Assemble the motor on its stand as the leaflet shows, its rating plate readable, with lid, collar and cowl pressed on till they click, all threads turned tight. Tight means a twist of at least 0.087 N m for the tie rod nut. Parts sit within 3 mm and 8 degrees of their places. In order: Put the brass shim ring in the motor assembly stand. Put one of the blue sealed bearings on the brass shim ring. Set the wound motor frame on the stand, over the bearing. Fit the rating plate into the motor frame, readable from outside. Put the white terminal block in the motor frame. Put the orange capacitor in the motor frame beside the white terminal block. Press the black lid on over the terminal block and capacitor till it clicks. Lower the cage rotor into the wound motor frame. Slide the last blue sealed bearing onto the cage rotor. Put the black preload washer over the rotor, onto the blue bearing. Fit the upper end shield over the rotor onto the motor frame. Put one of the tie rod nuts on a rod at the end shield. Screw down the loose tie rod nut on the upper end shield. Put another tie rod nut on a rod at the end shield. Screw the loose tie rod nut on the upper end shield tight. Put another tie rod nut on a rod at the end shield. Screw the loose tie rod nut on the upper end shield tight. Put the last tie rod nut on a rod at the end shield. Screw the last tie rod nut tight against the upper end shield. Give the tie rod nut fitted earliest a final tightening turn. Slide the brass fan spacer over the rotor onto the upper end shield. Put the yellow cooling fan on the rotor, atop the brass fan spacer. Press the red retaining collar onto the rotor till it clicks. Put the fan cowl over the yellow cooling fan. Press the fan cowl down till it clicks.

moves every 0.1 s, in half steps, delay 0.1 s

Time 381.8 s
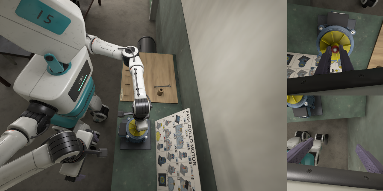C562 R463668265500600500478500402128e396616234 L513705310500600500473500596023e499647383

L500534500
L500538500
L502540501
hold
hold
hold
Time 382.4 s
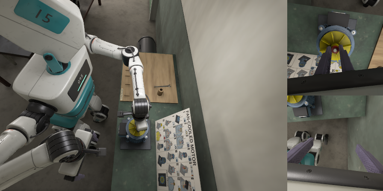C562 R462668266500600500478500402128e396616234 L513705310501600499473501596022e500648383

L502528501
L502516501
L502504501
L500492500
L500490500
hold
